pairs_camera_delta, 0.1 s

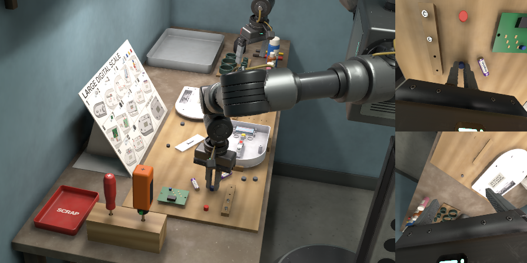R 195 -275 1838, -13 78 62, -79 29 -54, 110. L 44 155 1459, -5 84 53, -92 -25 31, 13. Base. Camera 936, 5 -84 -53

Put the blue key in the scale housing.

R: position x=+0 y=+0 z=+0 | L: position x=+0 y=+0 z=+0 rotation rx=+0.0 ry=+0.0 rz=+0.1 grip=-13 | base forward=+0 left=+0 turn_left=+0.0
